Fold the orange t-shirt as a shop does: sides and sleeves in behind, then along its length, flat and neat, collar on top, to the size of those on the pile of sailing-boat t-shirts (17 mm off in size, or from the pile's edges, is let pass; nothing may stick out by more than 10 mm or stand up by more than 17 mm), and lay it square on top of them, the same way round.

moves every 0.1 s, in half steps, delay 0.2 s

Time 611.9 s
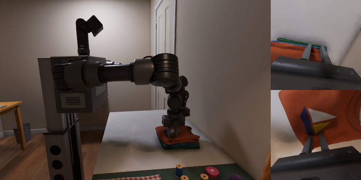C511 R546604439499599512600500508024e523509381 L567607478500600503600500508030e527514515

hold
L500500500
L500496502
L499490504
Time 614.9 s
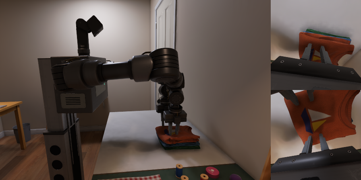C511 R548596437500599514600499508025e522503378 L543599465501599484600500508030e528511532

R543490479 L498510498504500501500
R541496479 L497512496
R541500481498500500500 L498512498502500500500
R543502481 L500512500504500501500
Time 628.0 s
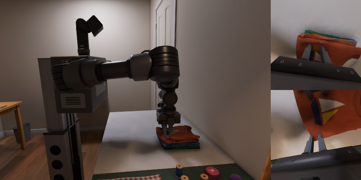C511 R538600433499600508600500508015e521505376 L543605464501599490600500507030e528514526

R500516502
R500510502
R500506500
hold
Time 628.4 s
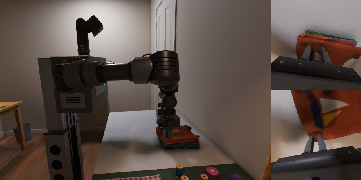C511 R538603434499600508600500508015e522507376 L543605464501599490600500507030e528514526

hold
hold
R502490500502500500500
R502480500502500500503
R502470500502500500500
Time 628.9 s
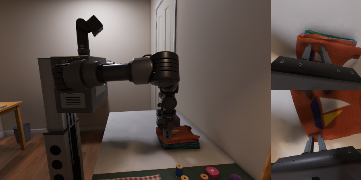C511 R538604434499600508600500508015e522507376 L543605464501599490600500507030e528514526

R506466501502500500509
R522466501504502501500
R538472503504502501515
R552482505
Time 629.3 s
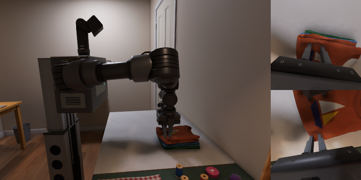C511 R539597434499600509600500508015e521503375 L543605464501599490600500507030e528514526

R558488507502498500506
R557494509
R553498509502500500506
R552502507
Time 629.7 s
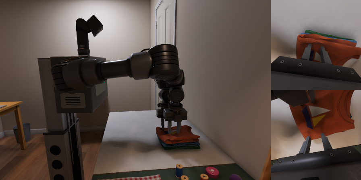C511 R549594435499599512600500508036e522502379 L543605464501599490600500507030e528514526

R552502507500500498505
R551502508500500498500
R547504510500500500503
R537504507
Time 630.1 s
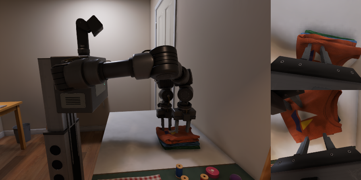C511 R560594437499599512600500508047e523503386 L543605464501599490600500507030e528514526

R528502505
R514502502
R504500501500500498500
hold
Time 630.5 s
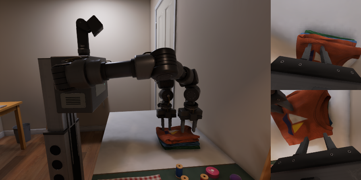C511 R567594438498599512600501508050e524504392 L543605464501599490600500507030e528514526

hold
hold
R502504500 L500498502
R504506501 L500488502
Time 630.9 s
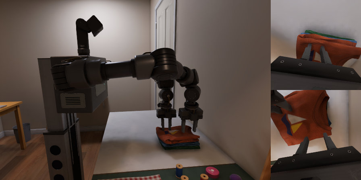C511 R567594438499599512600500508050e524504391 L543605464501599490600500507030e528514526

R506510501498500500500 L500478502
R506510501496500499500 L500470502
R506512503496500499500 L501466506502500500500
R506514503496500499500 L504468513504500501500
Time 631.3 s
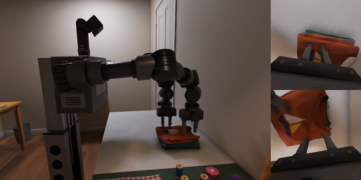C511 R568596438499599511600500508050e524505393 L543601465500599490600500507030e528512527

R506516501496500499500 L514472520504500501500
R506514499496500501500 L521476525504500501500e497464506
R504514501 L526482532506500501500e497462506
R502514502498500502500 L526488534506500501503e497470506
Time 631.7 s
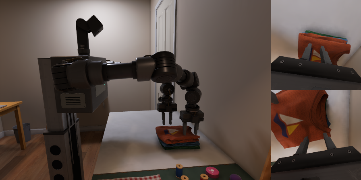C511 R570599438499600508600500508050e524507397 L545595468500600492600501507030e528506528

R502516500 L526498534506500501500
R502516500498500502500 L524504531506500501500
R502516500498500502500 L525508529506500499500
R502514500498500502500 L523510527506500499500
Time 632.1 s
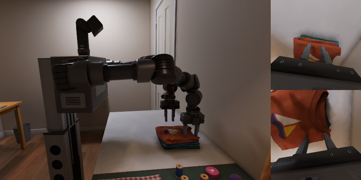C511 R570602438498600507600502508050e524509400 L551594475499600497600501507033e527502529

R500512500 L517510524
R500508500 L512508516504500501500
hold
L502502502
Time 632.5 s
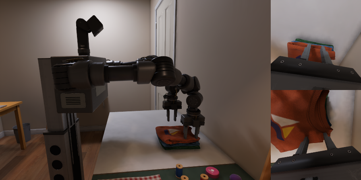C511 R570604438497600506600503508050e524511402 L555596480500600500600500507033e528503529

hold
hold
hold
hold
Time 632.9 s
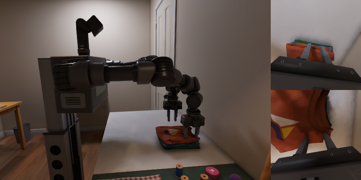C511 R570605439497600506600503508050e524511402 L555596480500600500600500507033e528503529

R500502500
R500504500
hold
R500504500
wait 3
R500504500
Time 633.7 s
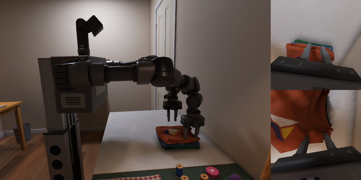C511 R570605438497600506600503508050e524512402 L555596480500600500600500507033e528503529

hold
hold
hold
R500504500
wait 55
L496504498498498500504
L491510495496496499510
L487516494494496499500
L483520492494496499504
L483522490494496499500
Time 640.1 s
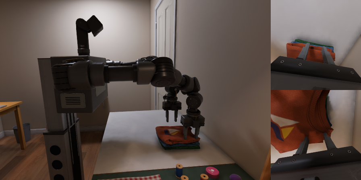C511 R570605438497600506600503508050e524512402 L553598480500600498600500509043e528505531

L483522490494496501500
L487524492494496501500
L489524493494498499503
L491520493496498499500
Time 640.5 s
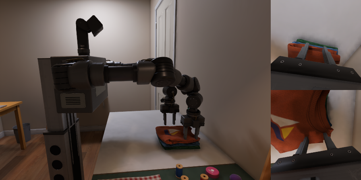C511 R570605438497600506600503508050e524512402 L550603478500600494599501512047e528509533

L493516495
L497508496
L498504498
hold
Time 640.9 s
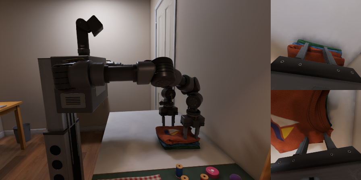C511 R570605438497600506600503508050e524512402 L548606477500600492599501513050e528512534

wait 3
L500502500
hold
L500504500
hold
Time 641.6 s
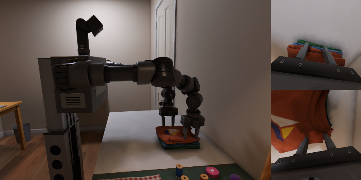C511 R570605438497600506600503508050e524512402 L548606477500600492599501513050e528512534

L500504498
hold
L500504500
hold
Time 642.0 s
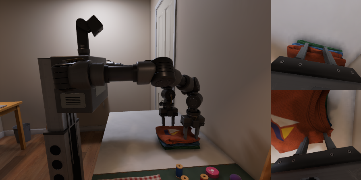C511 R570605438497600506600503508050e524512402 L548607476500600492599501513050e528513534

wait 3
L500500498
L501502496
L501502494
L501502492
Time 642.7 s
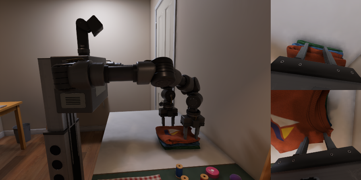C511 R570605438497600506600503508050e524512402 L548607476500600492599501513050e528513533

R500506500 L501500492
L501500492
R500504500 L503502494
L503502494
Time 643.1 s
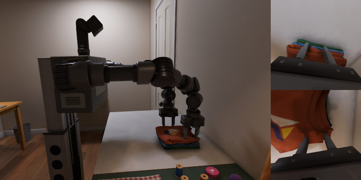C511 R570605438497600506600503508050e524512402 L548607475500600492599501513050e528513532

hold
L501502496
hold
hold
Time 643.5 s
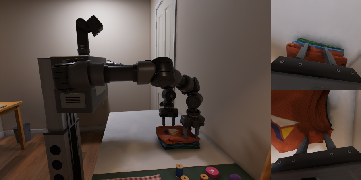C511 R570605438497600506600503508050e524512402 L548607474500600492599501513050e528513531

hold
R500500500 L500500500
R500494500 L500498500498500500500
R500488500 L500494502
R500482500502500500494 L500490502
R500474498504500499500 L501486504
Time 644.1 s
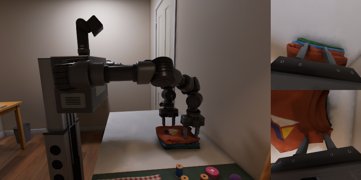C511 R570604438497600506600503508050e524511402 L548607474501600492599501513050e528513532

R501470496504500499490 L501484506
R501470492506500499500 L501480508
R501474492508500499490 L499476508498500500496
R504482482510500499500 L501472504498502500500
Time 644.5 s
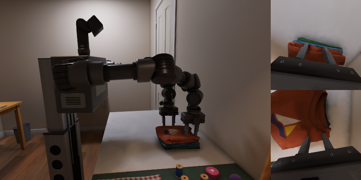C511 R570599438498600508600502508040e524507398 L549604475501600491599501513050e528511534

R507490477512500500489 L504470499498502500492
R510496469512500502500 L507468491498502500500
R510500465512502502493 L508470485498502500495
R507502473510500499500 L511480479498502500500
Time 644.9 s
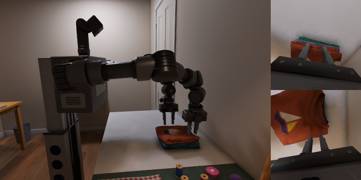C511 R571596434498599516600501508019e524506389 L549598476501599490599501512042e528507535

R504502482508500499497 L513490475498502500496
R503506488506500501500 L516496468498504500500
R503512492506500501500 L521500460498504498495
R503516494506500501500 L522502456498504498500
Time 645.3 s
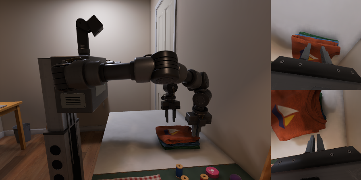C511 R573596429498597522600500508009e523507383 L552594471501599488599500511033e528506531

R501518496 L522500456498502500497
R500520498504500501500 L519504460498502500500
R500520502504500501503 L514510468
R502520502502500500503 L511520473
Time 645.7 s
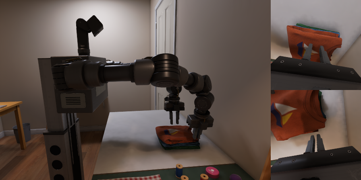C511 R573599428497597526600501508009e523510382 L556594462501599487600500508025e528507521

R501520504500500500503 L511526477
R499518504500500498495 L508528485
R499514504 L503528492500500500497
R500508502 L500524498
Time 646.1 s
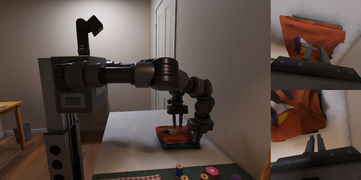C511 R574604428497596527600501508012e523513382 L559599457501599487600500508025e527511515

R499506504 L498520500
L500516500
R500502502 L500512500
L500508500502500500500
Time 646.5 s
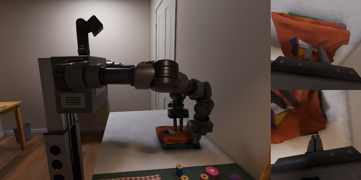C511 R573606429498596527600500508003e523514383 L559604456501599487600500508022e527514513

hold
hold
hold
hold
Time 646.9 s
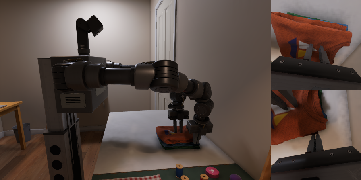C511 R573606429498596527600500508003e523514383 L559605456501599488600500508022e527514513

hold
L500504500
R500500500
hold
L500504500
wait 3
R499500504
R499500510 L500506500
R498500512
R498502512 L500504500
R499504510
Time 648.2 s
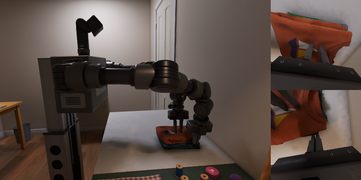C511 R573606430498596527600500508003e523514384 L559605456501599488600500508022e527514512

R499506508
R499506504
R500506502
hold
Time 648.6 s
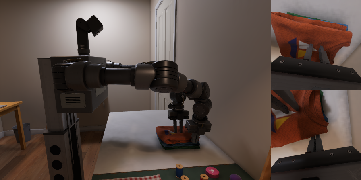C511 R573606432498596527600500508003e523515385 L559605456501599488600500508022e527514512

hold
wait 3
R502502502
R502504502
hold
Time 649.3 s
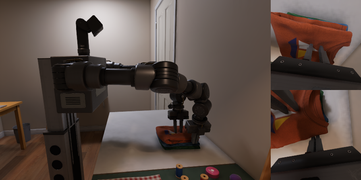C511 R573607432498596527600500508003e524516385 L559605456501599488600500508022e527514512

R500504500
hold
hold
L500506500
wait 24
R500504502
R499502504
R499502506
R501500508
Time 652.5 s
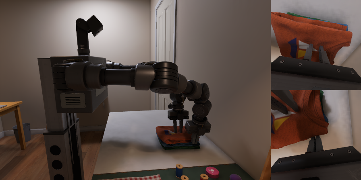C511 R573607433498596527600500508003e524516385 L559605456501599488600500508022e527514512

R501500508
R499500508
R499500506
hold
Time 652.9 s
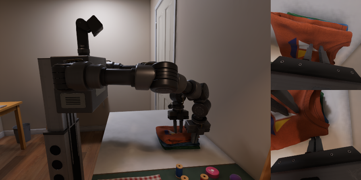C511 R573607434498596527600500508003e524516386 L559605456501599488600500508022e527514512

hold
R502502502
hold
hold
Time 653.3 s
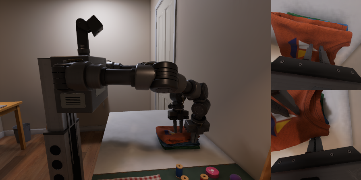C511 R573607435498596527600500508003e524516387 L559605456501599488600500508022e527514512

R500500500502500500500
R500496498
R501490496
R501484490
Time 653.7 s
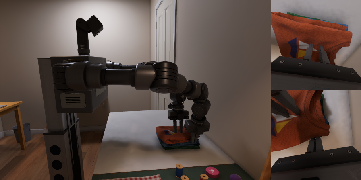C511 R573607435498596528600500508003e524516386 L559605456501599488600500508022e527514512

R502482486500500500504
R502482482
R503482480500500502506
R501482478
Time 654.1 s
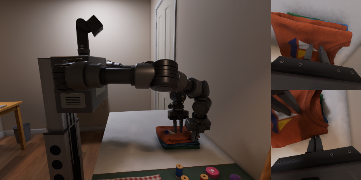C511 R573603432498596528600500508004e523513384 L559605456501599488600500508022e527514512

R501480480
R498480482
R496484481500500500504
R496488483
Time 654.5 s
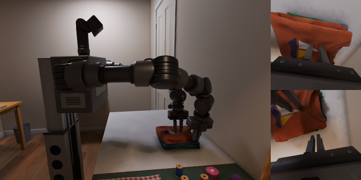C511 R573599428497596528600501508008e523510380 L559605456501599488600500508022e527514512

R498490488
hold
hold
hold
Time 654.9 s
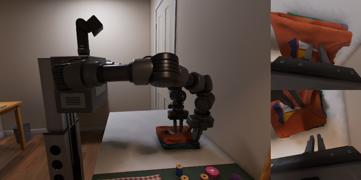C511 R572597425497596528600500508012e522508377 L559605456501599488600500508022e527514512

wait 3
R498498500 L500500500
R496496499 L500496500
R492494501498500500500 L500490502500500498500
R485492504496500499503 L500482502
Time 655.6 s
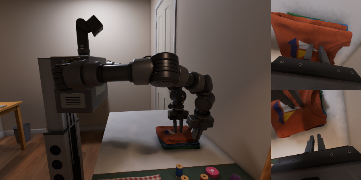C511 R572597425497596528600501508012e522508377 L559604456501599488600500508022e527514513

R479490507496500498500 L499476504
R472490513494500499506 L501472508500500500503
R464490518494500499500 L504470517502500500500
R457490523494500499500 L507470523502500500505
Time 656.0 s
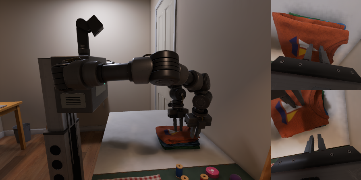C511 R569595426498597525600500508018e521506375 L559601456501599488600500508022e527511514

R454494526492500499500 L510476530502500500500
R454496528492500499504 L512486534504500501500
R458498529494500501500 L515496538504500501500
R460502527494500501500 L517500542504500501500
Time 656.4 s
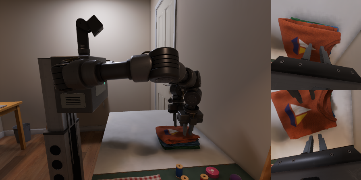C511 R560594431499598520600499508022e521504375 L560595461501599489600499508027e527507518

R464504530494500499500 L517502544506500501500
R468504528494500499504 L515504544506500501503
R472504527494500501500 L513504540506500501500
R477506523494500501500 L510506535
